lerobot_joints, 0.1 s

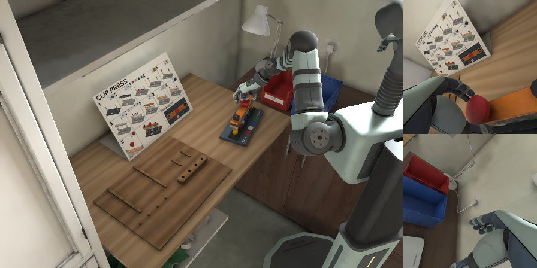R joints 171 67 44 117 79 -12 -45, 428 -350 317, 0 0 -100, 100 0 0, 81, tips 13 -10 103, 18 89 104, 3 90 105, -11 90 102. L joints 136 -9 16 97 48 -28 64, 527 225 147, 1 0 -100, -28 -96 0, 51, tips 12 -8 104, 20 -71 105, 5 -71 105, -9 -34 56. Torso joints 754. Base. Camera -574 757 1091, 70 -21 -69, -30 -96 0
{"right_j1.pos": 170.9, "right_j2.pos": 67.2, "right_j3.pos": 44.4, "right_j4.pos": 117.3, "right_j5.pos": 79.2, "right_j6.pos": -11.9, "right_j7.pos": -45.3, "right_grip.pos": 100, "right_thumb_x.pos": 12.6, "right_thumb_y.pos": -10.4, "right_thumb_z.pos": 103.3, "right_index_x.pos": 17.7, "right_index_y.pos": 89.0, "right_index_z.pos": 104.3, "right_middle_x.pos": 3.3, "right_middle_y.pos": 89.6, "right_middle_z.pos": 105.3, "right_ring_x.pos": -10.5, "right_ring_y.pos": 89.9, "right_ring_z.pos": 102.2, "left_j1.pos": 135.6, "left_j2.pos": -9.2, "left_j3.pos": 15.7, "left_j4.pos": 97.4, "left_j5.pos": 48.4, "left_j6.pos": -27.6, "left_j7.pos": 64.2, "left_grip.pos": 63, "left_thumb_x.pos": 12.4, "left_thumb_y.pos": -7.8, "left_thumb_z.pos": 104.2, "left_index_x.pos": 19.6, "left_index_y.pos": -71.2, "left_index_z.pos": 104.9, "left_middle_x.pos": 5.0, "left_middle_y.pos": -70.8, "left_middle_z.pos": 104.6, "left_ring_x.pos": -8.5, "left_ring_y.pos": -33.6, "left_ring_z.pos": 55.5, "t1.pos": 753.7, "forward.pos": 0.0, "left.pos": 0.0, "turn_left.pos": 0.0}

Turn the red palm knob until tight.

{"right_j1.pos": 170.9, "right_j2.pos": 67.1, "right_j3.pos": 44.4, "right_j4.pos": 117.3, "right_j5.pos": 79.2, "right_j6.pos": -11.9, "right_j7.pos": -45.3, "right_grip.pos": 100, "right_thumb_x.pos": 12.5, "right_thumb_y.pos": -10.3, "right_thumb_z.pos": 103.3, "right_index_x.pos": 17.8, "right_index_y.pos": 89.0, "right_index_z.pos": 104.3, "right_middle_x.pos": 3.3, "right_middle_y.pos": 89.6, "right_middle_z.pos": 105.3, "right_ring_x.pos": -10.6, "right_ring_y.pos": 89.9, "right_ring_z.pos": 102.2, "left_j1.pos": 135.7, "left_j2.pos": -9.0, "left_j3.pos": 15.5, "left_j4.pos": 97.2, "left_j5.pos": 48.3, "left_j6.pos": -27.6, "left_j7.pos": 63.9, "left_grip.pos": 59, "left_thumb_x.pos": 12.4, "left_thumb_y.pos": -10.8, "left_thumb_z.pos": 104.2, "left_index_x.pos": 19.6, "left_index_y.pos": -68.2, "left_index_z.pos": 104.9, "left_middle_x.pos": 5.0, "left_middle_y.pos": -70.6, "left_middle_z.pos": 104.6, "left_ring_x.pos": -8.5, "left_ring_y.pos": -33.6, "left_ring_z.pos": 55.6, "t1.pos": 753.7, "forward.pos": 0.1, "left.pos": 0.0, "turn_left.pos": 0.0}
